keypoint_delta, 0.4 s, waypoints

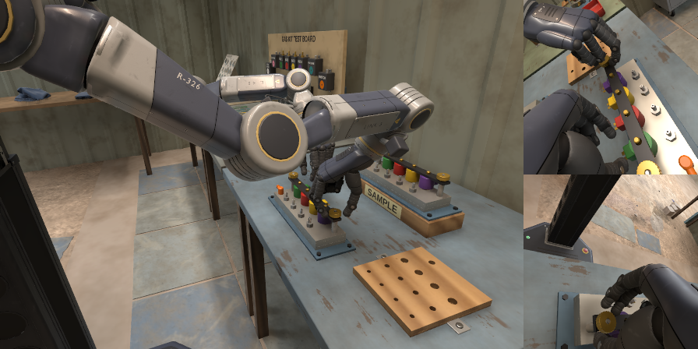R 134 341 561, 0 100 0, -98 0 20, 28, tips 15 25 124, 24 69 125, 6 68 125, -10 40 66, -21 39 60. L 102 334 735, -8 100 -3, -38 0 93, 15, tips 15 -26 124, 15 -67 125, 6 -44 74, -10 -41 66, -21 -39 59. Base. Camera 425, -2 41 91, 100 5 0

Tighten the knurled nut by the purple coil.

R500500500t500500500i500500500m500500500r500500500l500500500 L520522508465492480461492489t499500501i499500501m500500501r500500501l501499501 B500500500
